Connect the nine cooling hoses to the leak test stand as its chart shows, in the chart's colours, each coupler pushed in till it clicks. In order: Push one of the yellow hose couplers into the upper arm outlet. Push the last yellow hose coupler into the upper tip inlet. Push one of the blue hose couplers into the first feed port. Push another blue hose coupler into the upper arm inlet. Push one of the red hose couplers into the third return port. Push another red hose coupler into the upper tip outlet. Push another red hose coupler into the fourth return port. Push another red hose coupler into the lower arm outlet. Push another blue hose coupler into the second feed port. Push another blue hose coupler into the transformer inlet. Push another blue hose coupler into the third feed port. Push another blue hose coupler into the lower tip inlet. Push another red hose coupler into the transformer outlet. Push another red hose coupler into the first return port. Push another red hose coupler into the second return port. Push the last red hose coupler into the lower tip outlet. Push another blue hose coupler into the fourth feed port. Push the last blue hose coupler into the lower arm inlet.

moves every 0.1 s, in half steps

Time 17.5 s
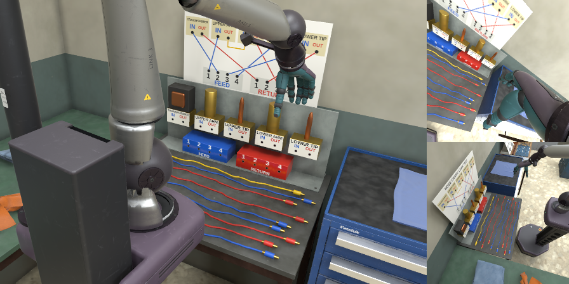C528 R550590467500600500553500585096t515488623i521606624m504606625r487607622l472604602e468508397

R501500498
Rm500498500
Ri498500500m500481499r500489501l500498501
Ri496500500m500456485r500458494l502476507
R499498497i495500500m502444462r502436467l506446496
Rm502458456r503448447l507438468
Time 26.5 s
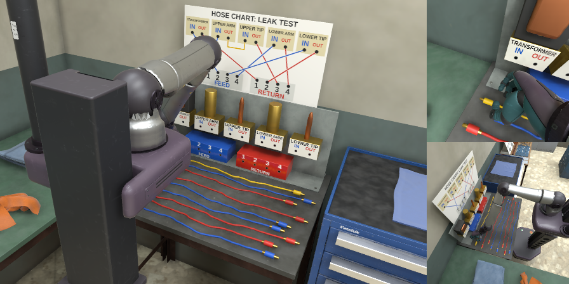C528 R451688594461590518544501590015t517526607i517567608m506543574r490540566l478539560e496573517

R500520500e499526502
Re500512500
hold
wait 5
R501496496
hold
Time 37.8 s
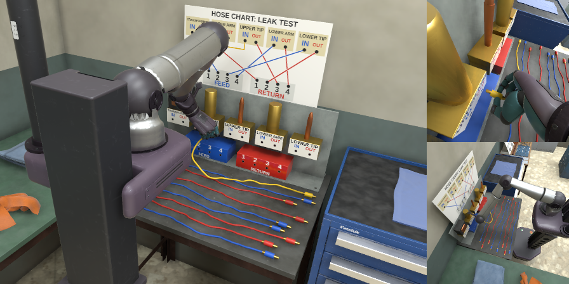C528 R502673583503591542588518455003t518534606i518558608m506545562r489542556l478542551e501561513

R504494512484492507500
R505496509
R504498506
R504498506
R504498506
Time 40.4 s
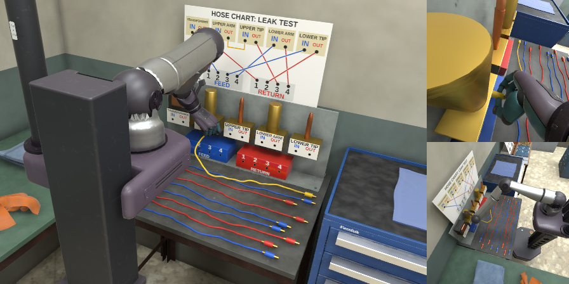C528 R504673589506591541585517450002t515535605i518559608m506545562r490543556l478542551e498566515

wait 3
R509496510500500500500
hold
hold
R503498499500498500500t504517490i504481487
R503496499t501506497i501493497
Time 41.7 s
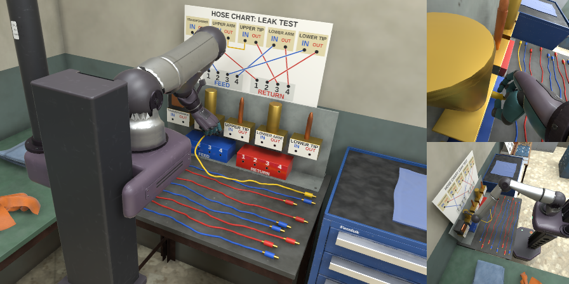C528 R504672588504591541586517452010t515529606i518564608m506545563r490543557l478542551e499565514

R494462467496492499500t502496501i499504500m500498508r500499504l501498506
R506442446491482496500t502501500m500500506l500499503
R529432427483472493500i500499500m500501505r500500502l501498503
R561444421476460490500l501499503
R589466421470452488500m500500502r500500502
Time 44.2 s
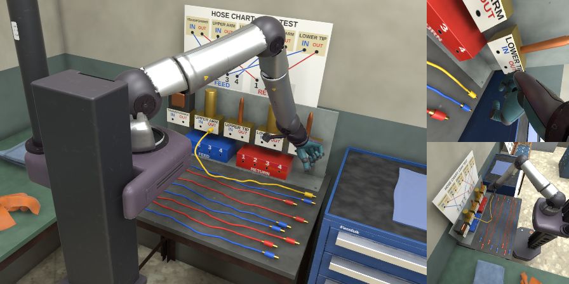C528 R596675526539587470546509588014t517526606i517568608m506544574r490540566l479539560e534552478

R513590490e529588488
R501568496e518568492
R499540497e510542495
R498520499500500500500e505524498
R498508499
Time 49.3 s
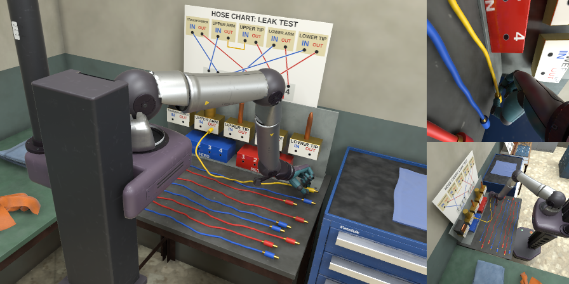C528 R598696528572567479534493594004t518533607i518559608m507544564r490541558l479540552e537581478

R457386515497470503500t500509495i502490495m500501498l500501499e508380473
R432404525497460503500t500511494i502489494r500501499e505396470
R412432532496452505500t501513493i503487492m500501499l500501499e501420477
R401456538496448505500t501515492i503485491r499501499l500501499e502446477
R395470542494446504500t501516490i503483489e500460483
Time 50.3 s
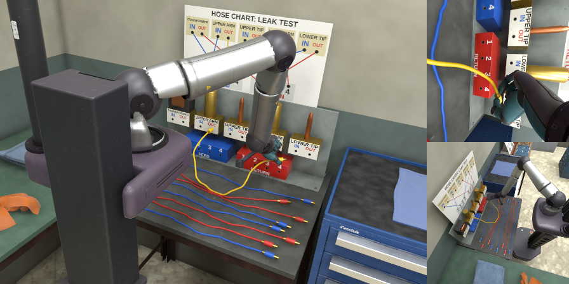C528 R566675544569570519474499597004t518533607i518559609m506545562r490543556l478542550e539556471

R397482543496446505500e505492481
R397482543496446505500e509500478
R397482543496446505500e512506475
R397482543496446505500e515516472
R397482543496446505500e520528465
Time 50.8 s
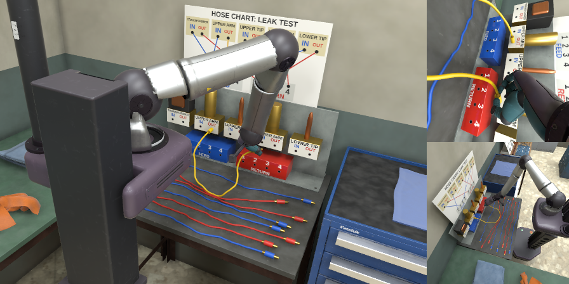C528 R546672554556573540442500581004t518533607i518559609m506545562r490543556l478542550e540556467

R401482543496448505500e527548455
R414484537497456503500e532570440
R426492529497464503500e541618407
R446492524497472501500
R457488522499476502500
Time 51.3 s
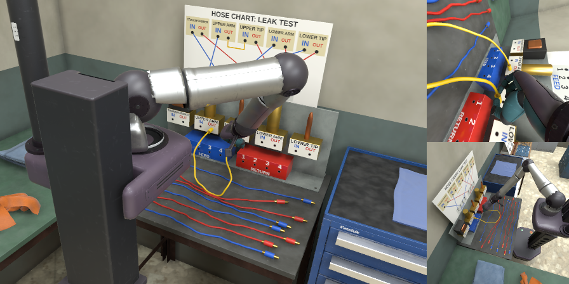C528 R529670561541575552421501561004t518533607i518559609m506545562r490543556l478542550e545570456

R460486531499474502500e505682416
R453494544499468504500
R456504551499468504500
R469514550499474504500
R483516543
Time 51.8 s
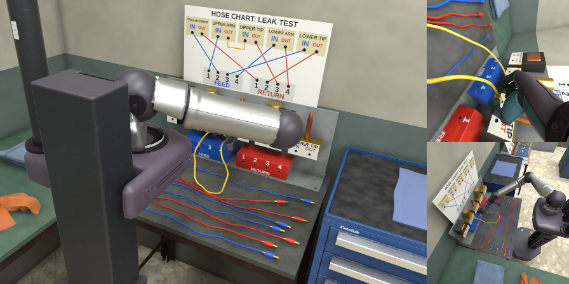C528 R521670570529576557411501545004t518533607i518559609m506545562r490543556l478542550e544599448

R495514530
R499510519
Rt501515491i503485490
Rt500510494i502489494m500501499r500500499l500501500
Rt500509495i502490495
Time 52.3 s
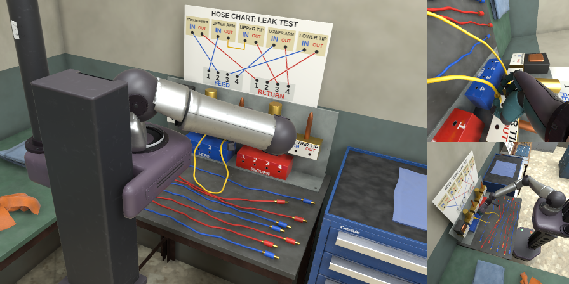C528 R520672574527577558409500542004t518533607i519559609m506545562r490543556l478542550e542603451

hold
Ri502490494m500500501l501500500
hold
hold
hold
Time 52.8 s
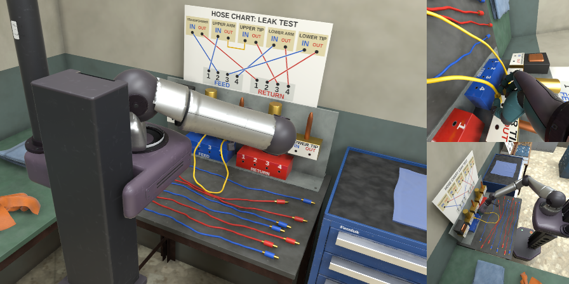C528 R520672574527577558409500542005t517533607i518559609m506546563r490543555l478542550e542604452

hold
R500494500509498495500
R501492503519498490500
R501494503519498490500
R500496504
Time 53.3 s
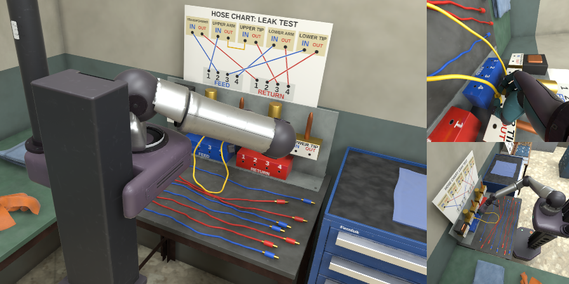C528 R521671575529572563409500541005t517533607i518559609m506546563r490543555l478542550e542606449

R502498505
R503498508
R503498508e502492512
R504498506e503486514
R504498506
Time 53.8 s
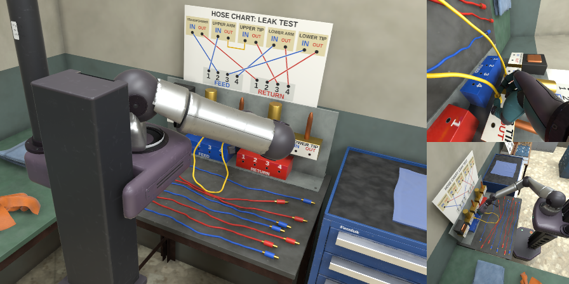C528 R522671576530570565409500541005t517533607i518559609m506546563r490543555l478542550e542606450

R502498505
R500498504
Rt501510495i502489494r500500501
Rt501512494i502488493
Rt502514492i503486491
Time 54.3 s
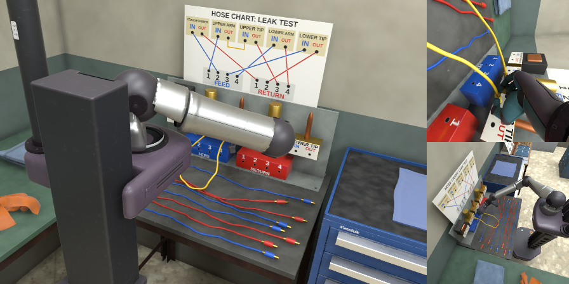C528 R522671577530570565409501541005t518533607i518559609m506546563r490543556l478542550e542605451

Rt502515491i504484490
Rt502517490i504483489
Rt502519488i504481487
R503498503t502524485i505477483
R507498509500496500500t503525484i506477482
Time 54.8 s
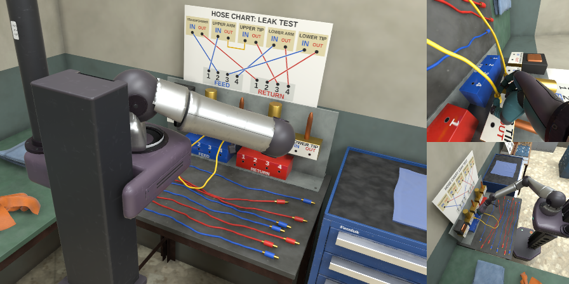C528 R522671577530570565409501541005t518533607i519559608m506546563r490543556l478542550e542605451

R509498514500492500500t502526483i505476481e493514512
R510498517500490500500
R509498514500488500500e495504517
R509496514503490499500e496498516
R509496514502490501500
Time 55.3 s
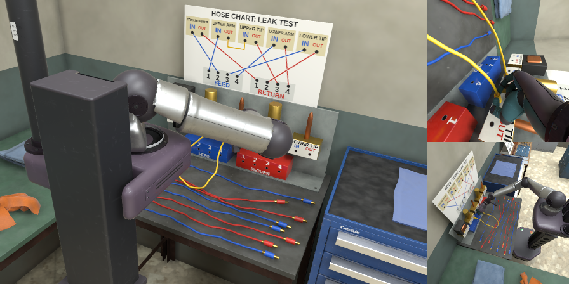C528 R523671579526570566407500536005t520533607i519559608m506546563r490543556l478542550e541607453

R509496514498490499500
R510496513495490502500
R509496514493494502500
R509498514490496503500
R509498514490498503500
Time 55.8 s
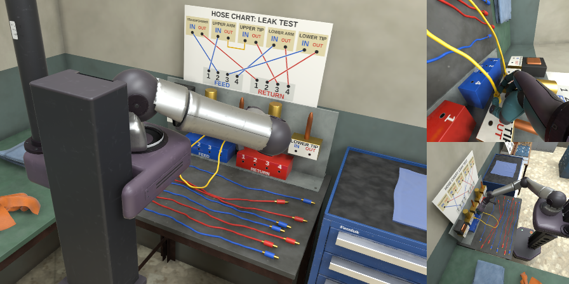C528 R523671579521572566405500530004t521533607i519558608m506546563r490543556l478542550e541606456

R506498511490500503500
R508498512490500503500
hold
R508500512493500502500
Rt500526482i505476483
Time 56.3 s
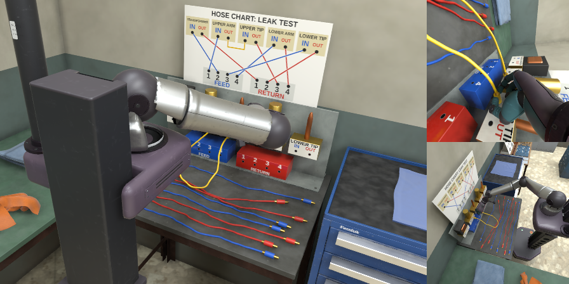C528 R523671580519577561404500529004t521533607i519558607m506546563r490543556l478542550e541603459

R509498510498502499500
hold
hold
hold
R502498501t499516491i503484492
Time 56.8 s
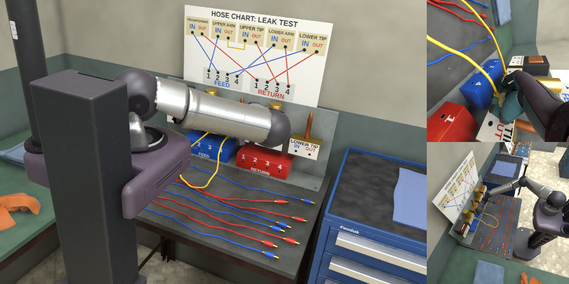C528 R523671580519577560404501529004t522533607i519558607m506546563r490543556l478542550e541603460

R504498500502504501500t500503499i501497499
R503498497502506501500t500498500i500501500
R502498494500506500500t500496500i500504500
Rt499492500i499508500m500499502r500499501l500499501
R497496490500504500500t497493500i499509500m500498506r500500503l501497503
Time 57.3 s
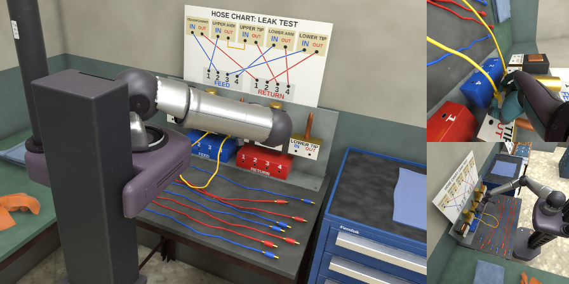C528 R524671580521577560405501532012t522527607i518564608m506545564r490543557l478542551e541602459

R490480483499506504500t496497500i499507500m500498507r500499505l500498504
R479462472497512507500i499502500m500499507r500499503l501498506
R462446466493522517500t498501500m500500506r500497504
R444440463488534525500r500499504l500500504
R429448472484542535500t499500500i500499500r500499505l500500502
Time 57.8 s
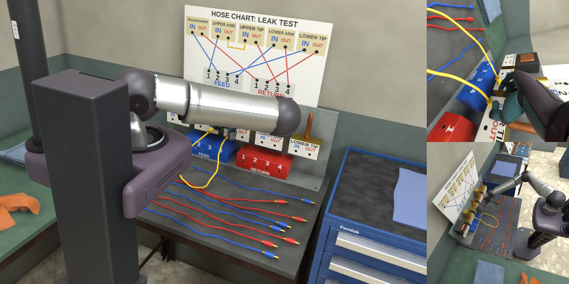C528 R518663575521581554411494544015t518526607i517568608m506543573r490540563l478539558e544593455

R422462484483548538500m500500501r500500502l500500502
R420478496481552542500r500500502
R419488504481554542500
R420494507481554542500
R421496510481554542500
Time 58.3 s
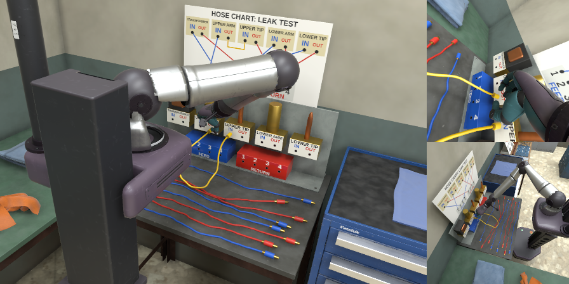C528 R502661574513592538435479573015t517526607i517568608m506543574r490540566l478539559e542568468

R425496511482554540500
R427496512482554540500
R427498512482554540500
R427498512482554540500
R427498512482554540500
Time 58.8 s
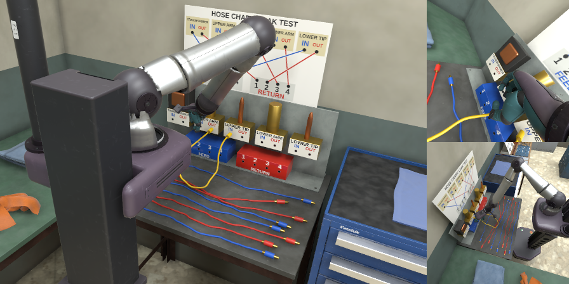C528 R488661576499597525468476591015t517526607i517568608m506543574r490540566l478539559e528552486

R427498512482554540500
R425500509482554540500
R425502509482554540500
R425504509482554540500
R425506509482554540500
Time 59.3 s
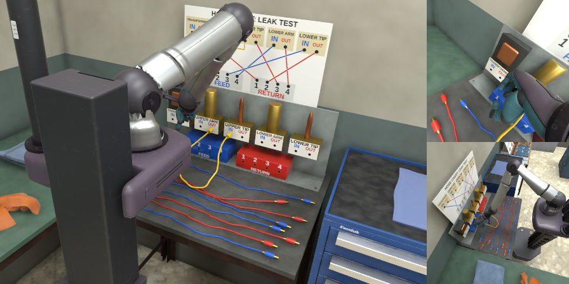C528 R473661579479596517508484598015t517526607i517568608m506543574r490540566l478539559e515546498

R425520509481554542500
R428540508482552540500
R442582505485542533500e478580545
R458620503489530523500e495622541
R477638499
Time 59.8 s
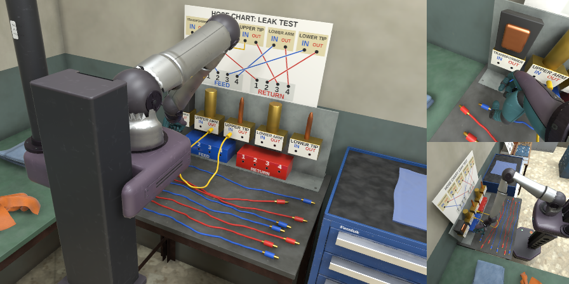C528 R460671581462591516540501591015t517526607i517568608m506543574r490540566l478539559e508555507

R488632497497510507500
R495604496
R497576497
R499544497
R501522498
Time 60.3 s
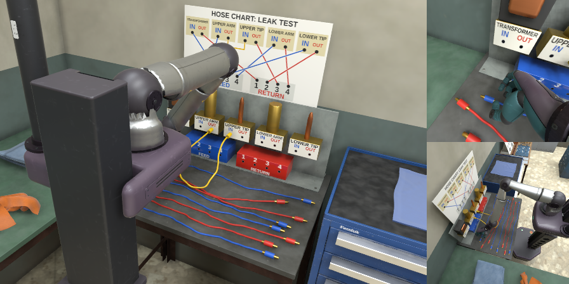C528 R458692581459590517544503590015t517526607i517568608m506543574r490540566l478539559e509575510

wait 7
R501498496
hold
hold
R494510500
R485524505500502500500
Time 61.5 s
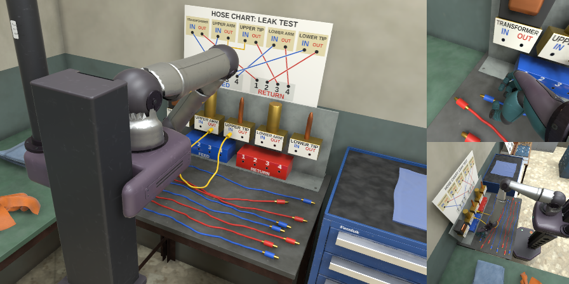C528 R458692581459590517544503590015t517526607i517568608m506543574r490540566l478539559e509576510

R479540509
R477550508500504500500
R484548507
R488540502
R496524500
